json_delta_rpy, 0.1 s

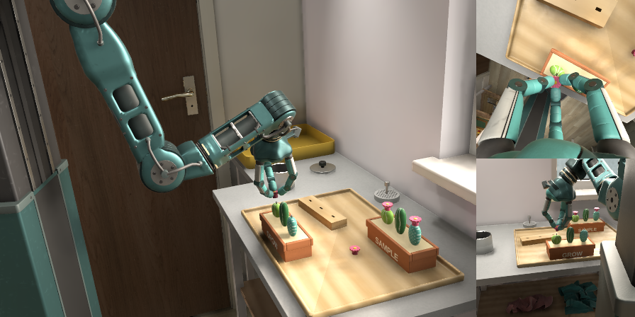R 387 204 128, 2 11 -99, 25 -96 -10, 12, tips 0 -11 150, 14 8 151, -14 8 152. Base. Camera 374 -842 595, -6 94 -34, 100 3 -9

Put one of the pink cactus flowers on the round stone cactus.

{"arm": {"position": {"x": 0.0, "y": -0.3, "z": -1.4}, "rotation": {"roll": 2.0, "pitch": 1.0, "yaw": -0.3}, "grip": 0.00}}
